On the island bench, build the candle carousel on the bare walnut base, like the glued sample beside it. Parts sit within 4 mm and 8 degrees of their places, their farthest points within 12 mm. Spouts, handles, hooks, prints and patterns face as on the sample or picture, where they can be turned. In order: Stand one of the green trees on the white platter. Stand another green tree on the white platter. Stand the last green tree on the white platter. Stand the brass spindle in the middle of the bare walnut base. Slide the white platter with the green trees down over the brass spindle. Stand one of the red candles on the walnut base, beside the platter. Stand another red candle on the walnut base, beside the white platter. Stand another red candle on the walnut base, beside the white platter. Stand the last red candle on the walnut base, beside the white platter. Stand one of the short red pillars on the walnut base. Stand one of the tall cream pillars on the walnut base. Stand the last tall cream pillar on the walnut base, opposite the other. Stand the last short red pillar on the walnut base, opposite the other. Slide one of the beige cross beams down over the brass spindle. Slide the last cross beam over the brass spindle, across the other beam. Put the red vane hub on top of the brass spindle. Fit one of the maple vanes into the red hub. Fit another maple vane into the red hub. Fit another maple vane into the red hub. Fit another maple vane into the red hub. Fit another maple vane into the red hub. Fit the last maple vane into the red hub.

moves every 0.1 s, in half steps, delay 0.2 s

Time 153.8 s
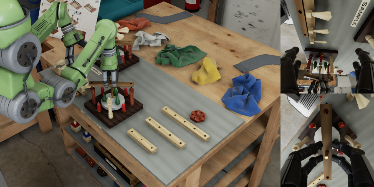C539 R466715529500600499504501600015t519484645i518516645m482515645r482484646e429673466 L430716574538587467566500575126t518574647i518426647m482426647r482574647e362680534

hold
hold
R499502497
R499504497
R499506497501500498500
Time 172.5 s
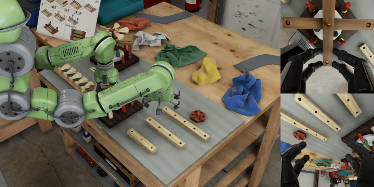C539 R520708492508586550402499517091t518444647i518551647m482552647r482448647e442676447 L465716510501600501600500495022t518519645i518481646m482481646r482519646e389668511

R580516546502590496500t500508500i500488500m500488500r500511500 L497472503
R578524545502590496500t500509500i500494500m500489500r500512500 L491456511497496501500
R578528545500588496500t500509500i500495500m500495500r500505500 L484440526493488501500
R574538541500582496500t500509500i500496500m500496500r500505500 L469438556485476500500
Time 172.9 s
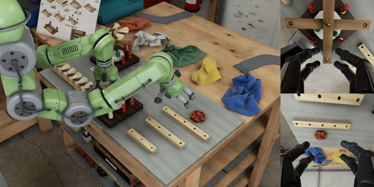C539 R538711501537586536431499573069t518453647i518538647m482539647r482460647e446681453 L465713510501600501600499495035t518526646i518475646m482475646r482525647e389666511

R568546539500570496500t500510500 L453446586480468500500
R554556532500544496500t500506499i500489498m500488498r500513498 L440462607478464499500e457484549
R540556524t500502500i500499500m500499500r500501500 L435476613479464497500e449488545
R523558512t500504499i500497499m500497499r500503499e517494512 L432490614478462495500e452500544
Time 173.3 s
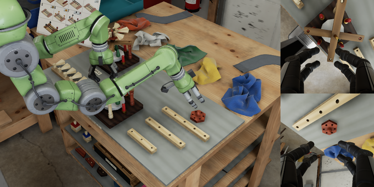C539 R555719509551585510482500598053t518464647i518533647m482533647r482467647e456677465 L460701520502600492600499510035t518526646i518474647m482475647r482526647e385662517

R513552506t500502500i500504501m500505501r500495501e510496507 L433496613478462495500e459510543
R506546501m500503500r500497500e507496505 L435508613479462493500e464516541
R502538501 L435518613482464492500
R500520500 L439530609482464492500
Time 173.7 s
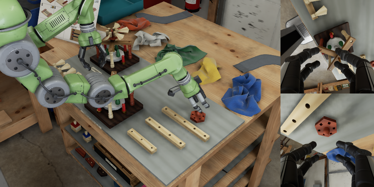C539 R562732513553585506489500599045t518469647i518529646m482529646r482471647e462675470 L445698546511597477592499539035t518526646i518474647m482475647r482526647e372663528

L443542600482464490500
L451554581483462488500
L463560558484464486500
R496498498 L477558532490472489500
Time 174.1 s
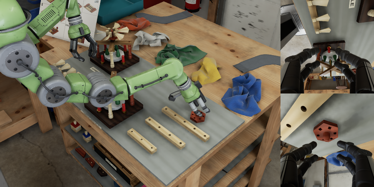C539 R562736513553585506489500599046t518469647i518531647m482531646r482469647e463675470 L434705568525591468579500562035t518526646i518474647m482475647r482526647e365670534

L488548512494482493500
L495528502497492497500
L498510499
hold
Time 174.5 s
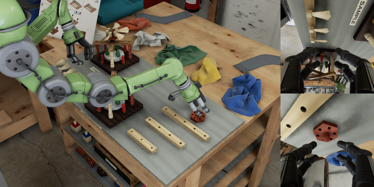C539 R562736513553585506489500599046t518469647i518531647m482531646r482469647e462675470 L430716574537587467567500575035t518526646i518474647m482475647r482526647e361678534

hold
hold
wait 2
L499500497
hold
